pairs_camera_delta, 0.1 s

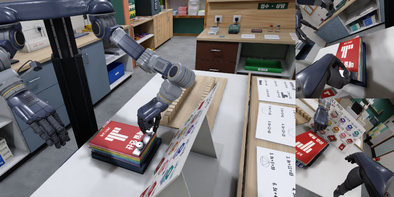R -282 103 597, 6 88 48, 90 15 -40, 96, tips 15 -12 123, 21 106 124, 4 106 125, -13 107 122, -28 104 102. L 6 115 768, 6 87 49, 98 -13 12, 12, tips 15 -28 125, 15 -66 126, 7 -45 63, -10 -43 56, -22 -42 51. Base. Camera 562, -6 -87 -48

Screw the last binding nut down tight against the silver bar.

R: position x=+0 y=+0 z=+0 rotation rx=-0.1 ry=+0.0 rz=+0.1 thumb thumb_x=+0 thumb_y=+0 thumb_z=+0 | L: position x=+1 y=+1 z=+1 rotation rx=-1.4 ry=-16.4 rz=-9.5 grip=+4 thumb thumb_x=+1 thumb_y=+3 thumb_z=+0 index index_x=+0 index_y=-3 index_z=+0 middle middle_x=+0 middle_y=+0 middle_z=+0 ring ring_x=+0 ring_y=+0 ring_z=+0 little little_x=+0 little_y=+0 little_z=+0 | base forward=+0 left=+0 turn_left=+0.0
